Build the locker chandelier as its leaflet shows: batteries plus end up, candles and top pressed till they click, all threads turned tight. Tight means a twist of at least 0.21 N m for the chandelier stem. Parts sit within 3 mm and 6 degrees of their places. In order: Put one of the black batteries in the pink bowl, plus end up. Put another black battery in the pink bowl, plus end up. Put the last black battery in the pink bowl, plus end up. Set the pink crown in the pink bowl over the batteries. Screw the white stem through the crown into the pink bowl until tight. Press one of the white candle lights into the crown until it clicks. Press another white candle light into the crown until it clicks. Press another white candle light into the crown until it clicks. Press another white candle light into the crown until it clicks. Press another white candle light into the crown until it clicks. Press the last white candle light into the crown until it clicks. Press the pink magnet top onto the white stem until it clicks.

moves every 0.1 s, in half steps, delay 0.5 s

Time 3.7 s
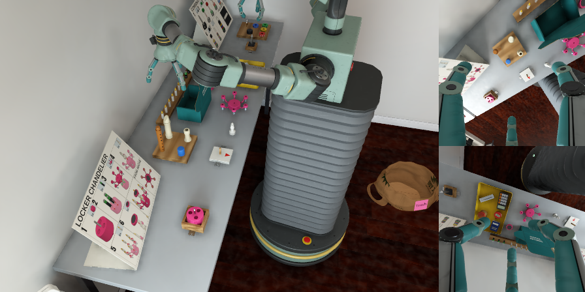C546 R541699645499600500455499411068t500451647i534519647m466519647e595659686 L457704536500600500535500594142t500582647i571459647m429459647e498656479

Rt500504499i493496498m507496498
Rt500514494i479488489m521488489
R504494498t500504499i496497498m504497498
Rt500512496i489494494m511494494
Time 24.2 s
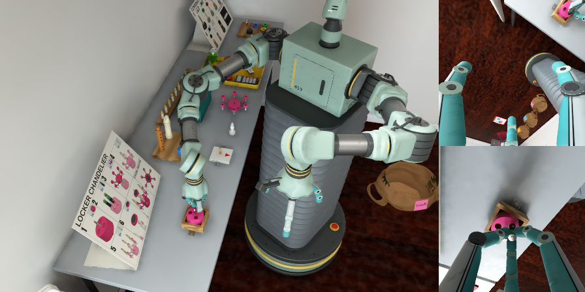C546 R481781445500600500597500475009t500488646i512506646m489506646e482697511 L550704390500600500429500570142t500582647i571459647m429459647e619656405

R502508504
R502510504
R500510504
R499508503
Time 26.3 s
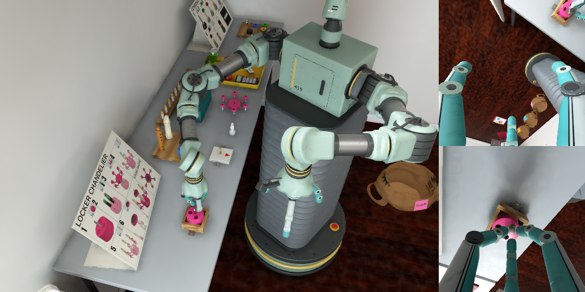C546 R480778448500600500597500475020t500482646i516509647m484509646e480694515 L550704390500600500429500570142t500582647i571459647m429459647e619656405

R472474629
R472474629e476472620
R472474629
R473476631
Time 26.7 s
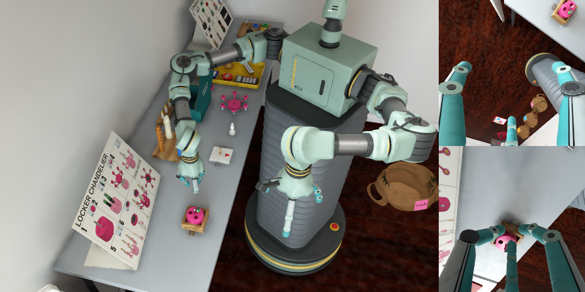C546 R476773465500600500597500475029t500478646i520511647m481511646e472689529 L550704390500600500429500570142t500582647i571459647m429459647e619656405

R475476630
R474476628
R474478628
R472478629500502500500
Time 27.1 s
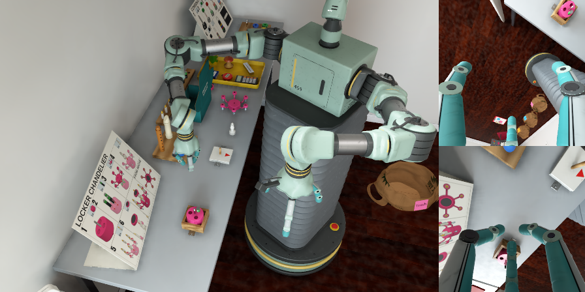C546 R471768487500600499597500475029t500477646i520511647m481511646e465684551 L550704390500600500429500570142t500582647i571459647m429459647e619656405

R475480630
R475480630e537504619
R475480630
R477482629
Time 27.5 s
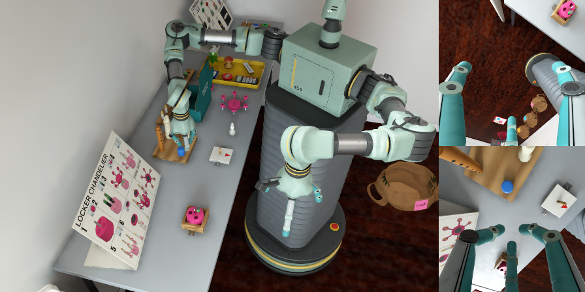C546 R465764513500600499597500475029t500477646i520511647m481511646e465681580 L550704390500600500429500570142t500582647i571459647m429459647e618656405

R477486629
R479490630
R484498629
R491506630
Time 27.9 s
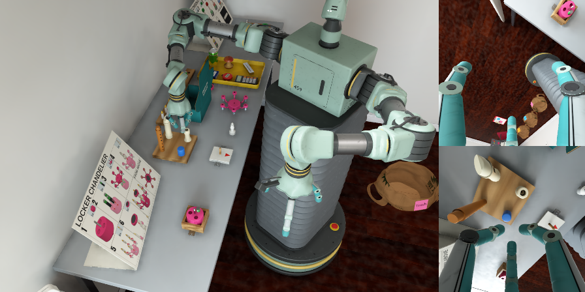C546 R461761533500600499597500475029t500477646i520511647m481511646e470681597 L550704390500600500429500570142t500582647i571459647m429459647e618656405

R497514632
R498516631
R499516632
R498516631
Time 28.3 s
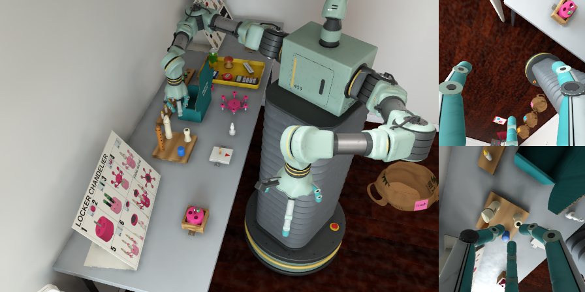C546 R457759558500600499597500475029t500477646i520511647m481511646e484688623 L550704390500600500429500570142t500582647i571459647m429459647e618656405

R498518631
R500518630
R501518632e562514535
R501518632
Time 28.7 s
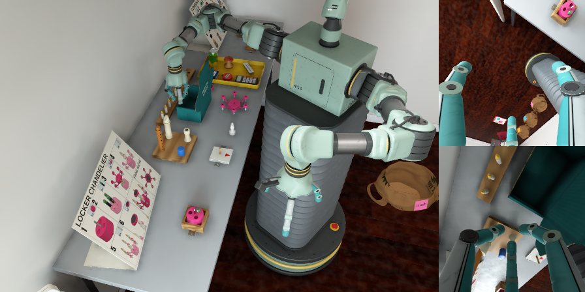C546 R456762578500600499597500475029t500477646i520511647m481511646e495694634 L550704390500600500429500570142t500582647i571459647m429459647e618656405

R500518630
R500518630
R500518630e533502514
R500520630503502501500e524504510
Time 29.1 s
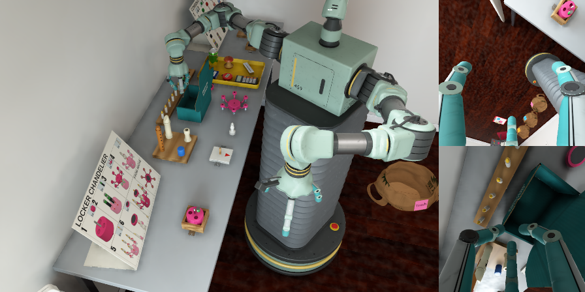C546 R455766604500600499597499475029t500477646i520511647m481511646e512698645 L550704390500600500429500570142t500582647i571459647m429459647e618656405

R500522630e515506506
R500522630e508506502
R500522625e499508498
R501522618e490510494
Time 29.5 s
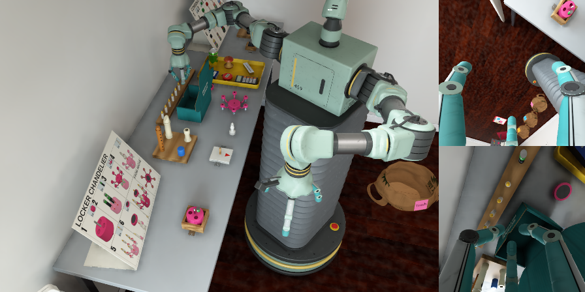C546 R455769624500600499597499475029t500477646i520511647m481511646e519699649 L550704390500600500429500570142t500582647i571459647m429459647e618656405

R500522600
R500520584
R500518559
R501514540
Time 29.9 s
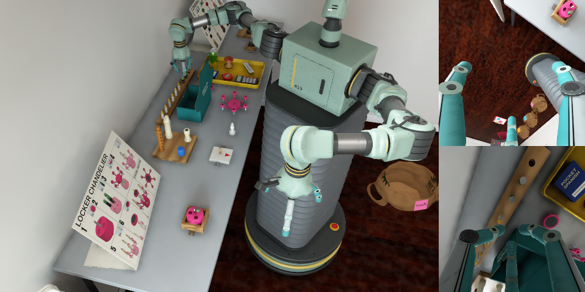C546 R454774647500600499596499474029t500477646i520511647m481511646e523699650 L550704390500600500429500570142t500582647i571459647m429459647e618656405

R503508521
hold
hold
hold
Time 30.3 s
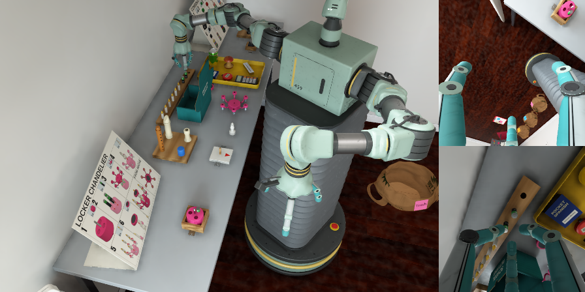C546 R454778664500600499596500474029t500477646i520511647m481511646e521701649 L549704390500600500429500570142t500582647i571459647m429459647e618656405

hold
hold
R504496498
hold
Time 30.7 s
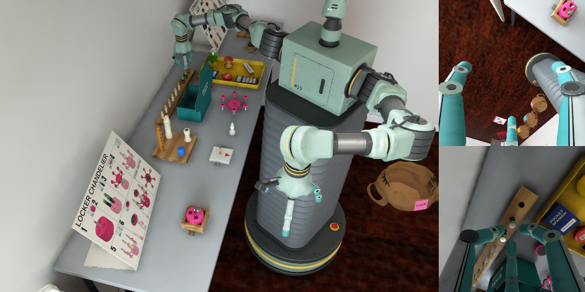C546 R454780668500600500597500474029t500477646i520511647m481511646e519702648 L550704390500600500429500570142t500582647i571459647m429459647e618656405

R504498498
R504498498
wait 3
R503508501
R503520501
R503538501498502501500
R503548501
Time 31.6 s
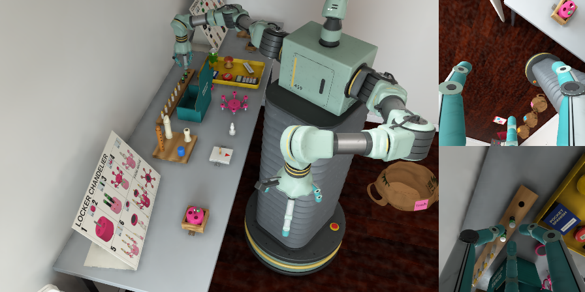C546 R454780668500600500596500474029t500477646i520511647m481511646e519702648 L550704390500600500429500570142t500582647i571459647m429459647e618656405

R503546501
R503534501500500500500
R502518499
hold
hold
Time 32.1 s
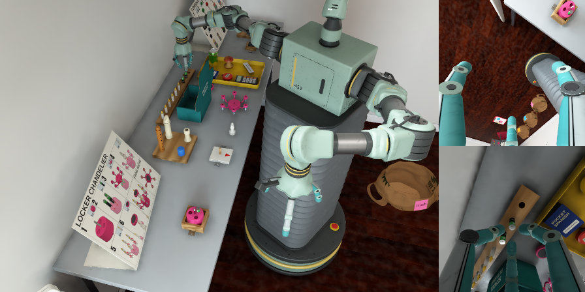C546 R454783668500600500596500474029t500477646i520511647m481511646e519704647 L550704390500600500429500570142t500582647i571459647m429459647e618656405

R503496501
hold
Rt500504500i496498500m503498500
Rt500505500i495497500m504498500
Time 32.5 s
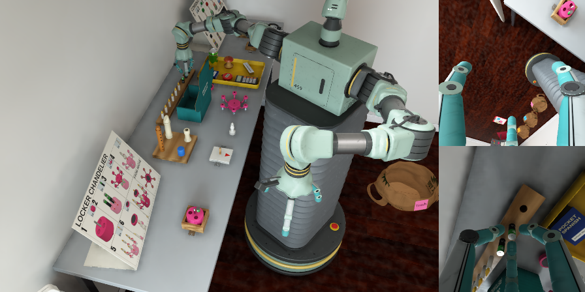C546 R454791668500600499596500473029t500477646i520511647m481511646e517708646 L549704390500600500429500570142t500582647i571459647m429459647e618656405

Rt500505500m504498500
Rt500505500i495497500m504498500
Rt500505500i495497500m504498500
Rt500505500i495497500m504498500
Rt500505500i495497500m504498500
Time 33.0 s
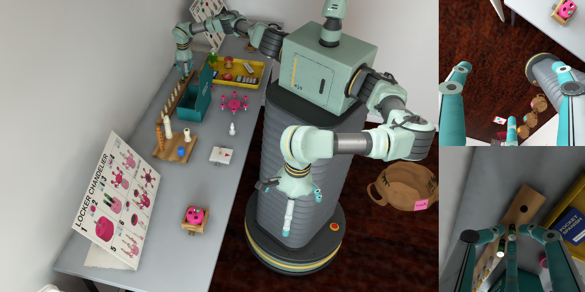C546 R454791668500600499596500473024t500480646i517510647m483510647e517708646 L550704390500600500429500570142t500582647i571459647m429459647e618656405

Rt500501500i498499499m501500500
Rt500503498i494497496m505497497
Rt500506496i490495494m509494494
Ri491495495m509495495
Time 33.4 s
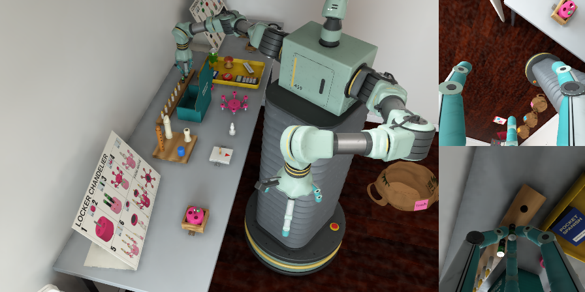C546 R454791668500600499596500473013t500486647i512507647m487508647e517708646 L550704390500600500429500570142t500582647i571459647m429459647e618656405

Rm508496496
R503494501
R503484501
R504470498
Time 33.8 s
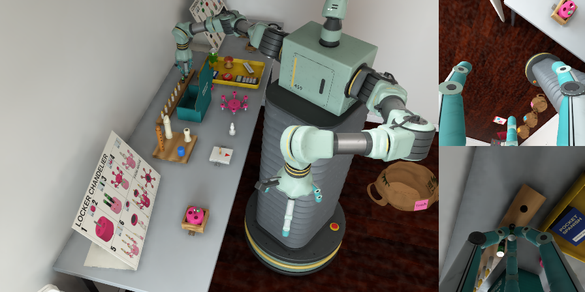C546 R454791668500600499596500473010t500487647i511506647m488507647e517708646 L550704390500600500429500570142t500582647i571459647m429459647e618656405

R503450494e513478511
R505434484e522470515
R506422460e527460520
R507418433e527456520
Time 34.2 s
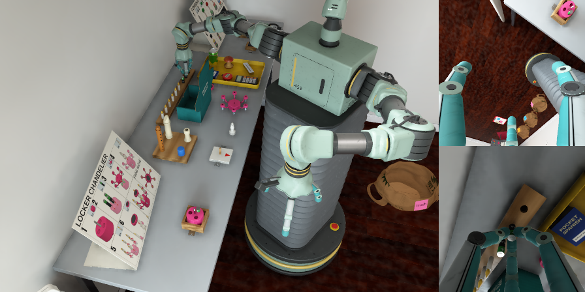C546 R454791668500600499596500473010t500488646i511506646m488507646e517708646 L549704390500600500429500570142t500582647i571459647m429459647e618656405

R506426403e522462515
R505436383e514476508
R506452374500500500500e506484503
R506462369e492492498
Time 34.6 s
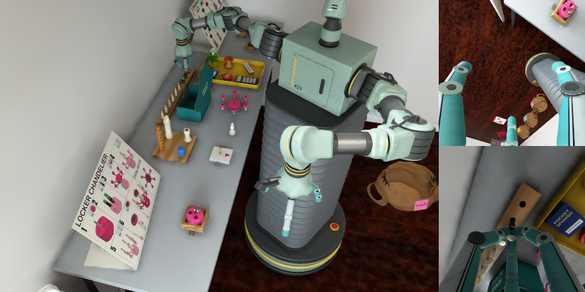C546 R454781665500600500596500473010t500488646i511506646m488507646e521703649 L549704390500600500429500570142t500582647i571459647m429459647e618656405

R507470366e480496493
R507474366e468500488
R506478365
R509480365
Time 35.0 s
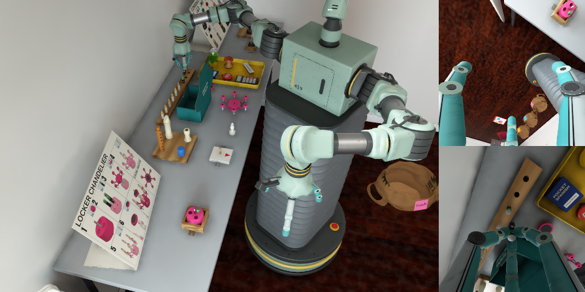C546 R455770650500600500596500473010t500488646i511506646m488507646e524698651 L550704390500600500429500570142t500582647i571459647m429459647e618656405

R508482364
R508482364e433500466
R506484365
R506484365500498500500
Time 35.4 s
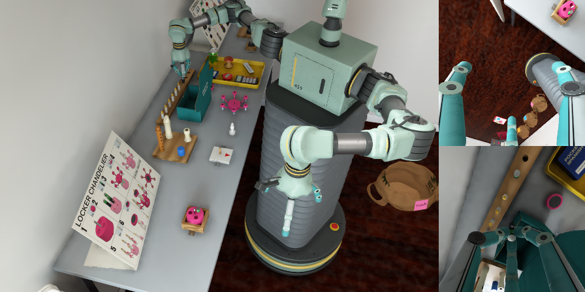C546 R455766626500600500596500473009t500488646i511506646m488507646e522697650 L549704390500600500429500570142t500582647i571459647m429459647e618656405

R508486364
R508486364
R508486364
R506486365
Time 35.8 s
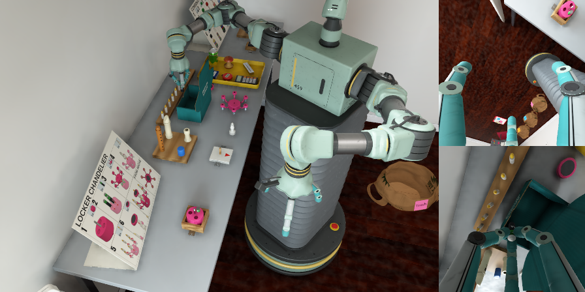C546 R456763600500600500596500473009t500488646i511506646m488507646e510697644 L550704390500600500429500570142t500582647i571459647m429459647e618656405

R509488365
R513492365
R518498365
R519500364e426466381
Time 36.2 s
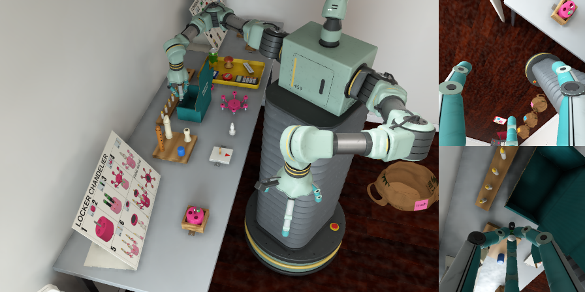C546 R457761576500600501597500474009t500488646i511506646m488507646e495693634 L549704390500600500429500570142t500582647i571459647m429459647e618656405

R522504365
R522504365
R523504367
R523504367
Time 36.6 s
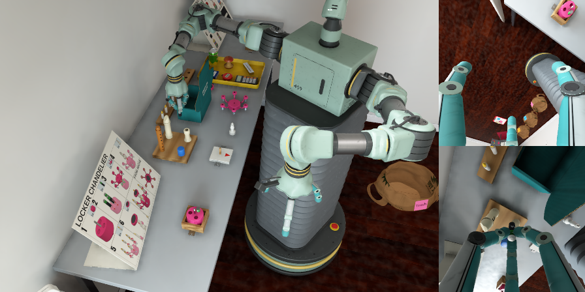C546 R458760555500600501596500474009t500488646i511506646m488507646e484688622 L549704390500600500429500570142t500582647i571459647m429459647e618656405

R523504367
R522504365497498499500
R522504365e486502357
R523506367m507495496
